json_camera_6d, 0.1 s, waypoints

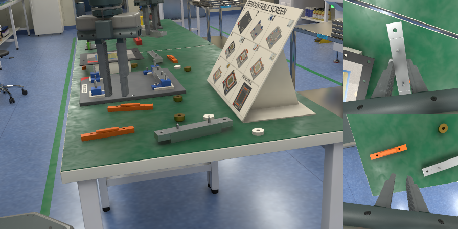R -123 -54 953, 7 94 33, 99 -2 -16, 26. L -90 -373 1915, 7 94 33, 80 -25 55, 29. Base. Camera 385, -7 -94 -33
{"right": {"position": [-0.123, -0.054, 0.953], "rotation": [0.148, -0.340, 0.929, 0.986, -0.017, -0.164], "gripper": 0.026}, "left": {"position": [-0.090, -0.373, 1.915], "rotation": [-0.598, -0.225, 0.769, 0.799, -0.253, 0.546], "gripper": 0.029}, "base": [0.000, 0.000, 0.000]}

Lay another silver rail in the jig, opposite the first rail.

{"right": {"position": [-0.122, -0.054, 0.953], "rotation": [0.148, -0.337, 0.930, 0.987, -0.012, -0.161], "gripper": 0.026}, "left": {"position": [-0.102, -0.360, 1.881], "rotation": [-0.599, -0.233, 0.766, 0.798, -0.252, 0.547], "gripper": 0.000}, "base": [-0.001, 0.000, 0.001]}
